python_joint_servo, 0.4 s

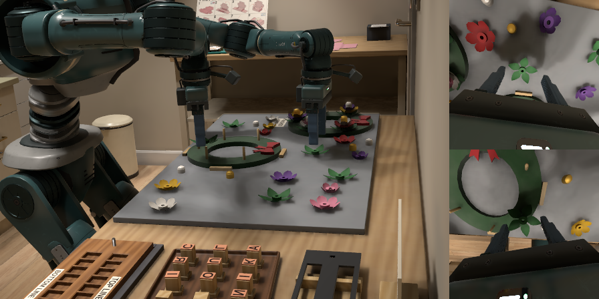R joints 91 17 -103 121 -95 78 -92, 299 -12 79, 0 0 -100, 28 -96 0, 66. L joints 71 13 -72 65 -112 95 -138, 553 73 60, -1 0 -100, -10 -100 0, 76. Torso joints 372. Base. Camera 702 -1291 453, -25 92 -29, 97 24 -7
right.servo_j([1.593, 0.300, -1.800, 2.109, -1.664, 1.366, -1.608])
right.gripper.move(0.066)
left.servo_j([1.239, 0.235, -1.249, 1.138, -1.953, 1.653, -2.405])
left.gripper.move(0.076)
torso.move(0.372)
base.move(0.000, 0.000, 0.000)

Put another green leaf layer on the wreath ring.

right.servo_j([1.588, 0.295, -1.807, 2.107, -1.675, 1.363, -1.613])
